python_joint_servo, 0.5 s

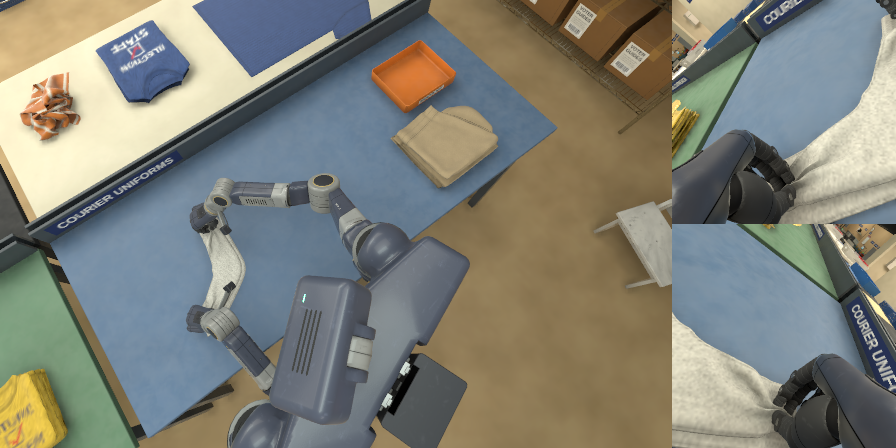R joints 22 62 -75 51 76 -49 -31, 644 -83 821, 3 -3 -100, 64 77 0, 1, tips 16 43 122, 21 59 125, 4 59 125, -12 55 122, -28 57 109. L joints -53 6 36 107 -25 -81 32, 452 147 822, -1 2 -100, -94 -33 0, 0, tips 16 -44 122, 21 -59 125, 4 -57 124, -13 -54 121, -28 -57 109. Torso joints 581. Base. Camera 44 10 2016, 19 -27 -94, -83 -55 -1
right.servo_j([0.382, 1.088, -1.317, 0.883, 1.326, -0.853, -0.543])
right.gripper.move(0.001)
right.move_thumb(0.016, 0.043, 0.122)
right.move_index(0.021, 0.059, 0.125)
right.move_middle(0.004, 0.059, 0.125)
right.move_ring(-0.012, 0.055, 0.122)
right.move_little(-0.028, 0.057, 0.109)
left.servo_j([-0.927, 0.097, 0.633, 1.871, -0.433, -1.416, 0.559])
left.gripper.move(0.000)
left.move_thumb(0.016, -0.044, 0.122)
left.move_index(0.021, -0.059, 0.125)
left.move_middle(0.004, -0.057, 0.124)
left.move_ring(-0.013, -0.054, 0.121)
left.move_little(-0.028, -0.057, 0.109)
torso.move(0.581)
base.move(0.000, 0.000, 0.000)

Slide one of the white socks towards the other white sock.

right.servo_j([0.381, 1.088, -1.317, 0.882, 1.327, -0.854, -0.544])
right.gripper.move(0.018)
right.move_thumb(0.015, 0.030, 0.124)
right.move_index(0.021, 0.062, 0.125)
right.move_middle(0.004, 0.063, 0.126)
right.move_ring(-0.012, 0.063, 0.122)
right.move_little(-0.028, 0.064, 0.109)
left.servo_j([-0.928, 0.097, 0.632, 1.869, -0.433, -1.415, 0.561])
left.gripper.move(0.017)
left.move_thumb(0.015, -0.030, 0.125)
left.move_index(0.021, -0.062, 0.126)
left.move_middle(0.004, -0.062, 0.125)
left.move_ring(-0.013, -0.063, 0.121)
left.move_little(-0.028, -0.065, 0.109)
